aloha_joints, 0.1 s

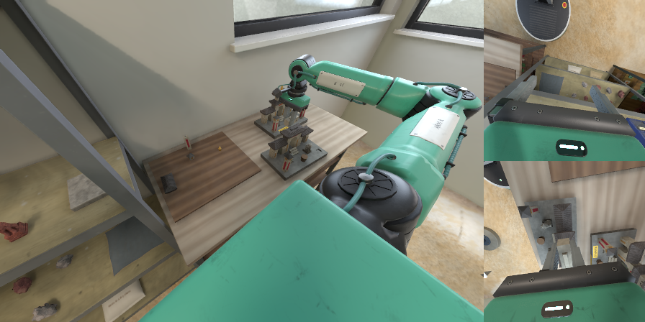R joints 67 95 -64 105 -87 92 -76, 430 -602 1070, 0 1 -100, 100 -5 0, 23. L joints 128 70 -91 139 125 -102 73, 315 278 1222, 0 0 -100, 0 100 0, 110. Torso joints 688. Base. Head -41 48. Camera 112 -53 1477, 50 -44 -75, -66 -75 0
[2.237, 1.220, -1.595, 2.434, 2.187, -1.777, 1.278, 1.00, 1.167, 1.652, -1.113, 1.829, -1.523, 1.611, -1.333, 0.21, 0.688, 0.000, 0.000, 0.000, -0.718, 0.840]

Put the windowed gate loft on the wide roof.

[2.236, 1.220, -1.595, 2.434, 2.186, -1.777, 1.277, 1.00, 1.145, 1.670, -1.124, 1.770, -1.528, 1.581, -1.327, 0.00, 0.688, 0.000, 0.000, 0.000, -0.718, 0.840]
